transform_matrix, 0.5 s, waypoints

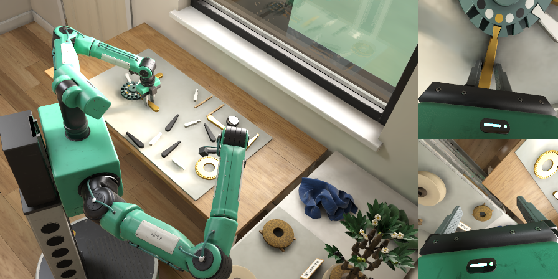R 478 -280 1111, 1 0 -100, 22 98 1, 110. L 424 459 807, 1 0 -100, 92 39 1, 27. Base. Camera 12 -1039 2317, 29 59 -75, 92 -38 6
right matrix: -0.975 0.222 0.009 0.478 0.222 0.975 0.005 -0.280 -0.008 0.006 -1.000 1.111; gripper: 0.110
left matrix: -0.386 0.923 0.008 0.424 0.923 0.386 -0.005 0.459 -0.008 0.006 -1.000 0.807; gripper: 0.027
base: 0.000 0.000 0.000

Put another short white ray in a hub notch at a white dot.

right matrix: -0.975 0.222 0.009 0.478 0.222 0.975 0.005 -0.281 -0.008 0.007 -1.000 1.111
left matrix: -0.096 0.995 0.010 0.414 0.995 0.096 -0.001 0.408 -0.002 0.010 -1.000 0.849
